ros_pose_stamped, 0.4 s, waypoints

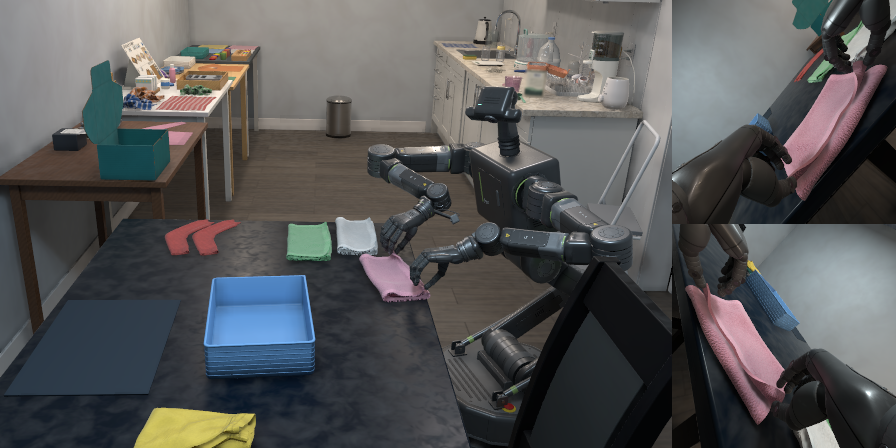R 469 49 804, 43 -1 -90, 82 42 38, 18, tips 15 30 125, 21 63 125, 4 63 125, -13 64 121, -28 65 110. L 470 278 806, 43 0 -91, -82 43 -38, 17, tips 15 -30 124, 21 -63 125, 4 -62 125, -12 -63 122, -27 -65 109. Base. Camera 1158 1804 1632, -26 -89 -37, -96 27 2
right_pose: {position: {x: 0.4692, y: 0.0488, z: 0.8042}, orientation: {x: 0.526, y: 0.822, z: 0.114, w: 0.187}}
right_gripper: {position: 0.0180}
right_thumb: {thumb_x: 0.0148, thumb_y: 0.0299, thumb_z: 0.1247}
right_index: {index_x: 0.0209, index_y: 0.0629, index_z: 0.1254}
right_middle: {middle_x: 0.0042, middle_y: 0.0628, middle_z: 0.1254}
right_ring: {ring_x: -0.0126, ring_y: 0.0636, ring_z: 0.1211}
right_little: {little_x: -0.0276, little_y: 0.0654, little_z: 0.1095}
left_pose: {position: {x: 0.4702, y: 0.2784, z: 0.8055}, orientation: {x: -0.523, y: 0.824, z: -0.116, w: 0.184}}
left_gripper: {position: 0.0175}
left_thumb: {thumb_x: 0.0150, thumb_y: -0.0301, thumb_z: 0.1244}
left_index: {index_x: 0.0214, index_y: -0.0628, index_z: 0.1254}
left_middle: {middle_x: 0.0044, middle_y: -0.0624, middle_z: 0.1251}
left_ring: {ring_x: -0.0124, ring_y: -0.0627, ring_z: 0.1216}
left_little: {little_x: -0.0275, little_y: -0.0648, little_z: 0.1094}
base: {forward: 0.0000, left: 0.0000, turn_left: 0.000}

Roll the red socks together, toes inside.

right_pose: {position: {x: 0.4680, y: 0.0467, z: 0.8307}, orientation: {x: 0.526, y: 0.823, z: 0.113, w: 0.183}}
right_gripper: {position: 0.0244}
right_thumb: {thumb_x: 0.0148, thumb_y: 0.0267, thumb_z: 0.1247}
right_index: {index_x: 0.0210, index_y: 0.0669, index_z: 0.1254}
right_middle: {middle_x: 0.0042, middle_y: 0.0662, middle_z: 0.1255}
right_ring: {ring_x: -0.0126, ring_y: 0.0672, ring_z: 0.1212}
right_little: {little_x: -0.0276, little_y: 0.0693, little_z: 0.1095}
left_pose: {position: {x: 0.4690, y: 0.2786, z: 0.8306}, orientation: {x: -0.523, y: 0.825, z: -0.114, w: 0.182}}
left_gripper: {position: 0.0257}
left_thumb: {thumb_x: 0.0150, thumb_y: -0.0264, thumb_z: 0.1244}
left_index: {index_x: 0.0214, index_y: -0.0671, index_z: 0.1253}
left_middle: {middle_x: 0.0044, middle_y: -0.0674, middle_z: 0.1251}
left_ring: {ring_x: -0.0125, ring_y: -0.0676, ring_z: 0.1216}
left_little: {little_x: -0.0275, little_y: -0.0698, little_z: 0.1094}
base: {forward: -0.0001, left: -0.0001, turn_left: 0.000}
